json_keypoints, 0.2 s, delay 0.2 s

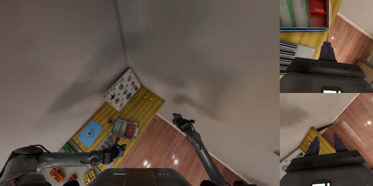R 316 -311 999, 36 -9 -93, -91 -26 -33, 48. L 89 126 968, 13 -37 -92, -42 -86 28, 2. Base. Head 0 69. Camera 216 0 1846, 36 0 -93, 0 -100 0
{"right": {"points": [272.0, -300.3, 1109.8, 346.4, -302.0, 1009.7, 284.9, -319.7, 987.3]}, "left": {"points": [73.1, 169.7, 1078.5, 84.0, 116.4, 971.0, 93.1, 134.9, 964.9]}, "base": [0.0, 0.0, 0.000], "head": [0.000, 1.198]}

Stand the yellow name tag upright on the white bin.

{"right": {"points": [272.2, -300.5, 1109.9, 346.6, -302.2, 1009.8, 285.1, -319.9, 987.4]}, "left": {"points": [138.1, 105.1, 1083.6, 140.5, 73.9, 967.3, 147.0, 92.5, 964.2]}, "base": [-0.2, 0.1, 0.000]}
